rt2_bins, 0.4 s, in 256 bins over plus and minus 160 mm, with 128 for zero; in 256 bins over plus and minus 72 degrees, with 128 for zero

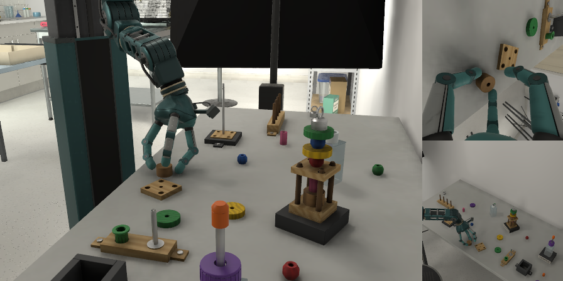R 487 -120 30, 34 -51 -79, -21 -86 47, 50, tips 0 -32 152, 29 17 153, -29 17 153. Base. Camera 1193 -589 372, -72 61 -33, 65 76 -1

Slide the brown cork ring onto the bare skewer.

0 128 127 128 128 128 128 224 128 134 126 120 123 124 137 123 124 128 128 128
